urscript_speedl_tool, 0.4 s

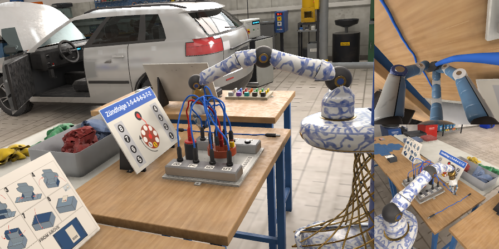R 16 615 1910, 3 96 28, -95 11 -27, 8, tips 0 -25 146, 6 2 146, -5 2 146. Base. Camera 1496, -3 30 95, 100 9 0

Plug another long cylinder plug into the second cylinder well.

speedl(in_tool([0.121, -0.126, -0.090, 0.15, 0.58, 0.45]), a=5)
rq_move(218)
set_thumb([0.000, 0.000, 0.000])
set_index([0.000, 0.000, 0.000])
set_middle([0.000, 0.000, 0.000])
set_base([0.000, 0.000, 0.000])
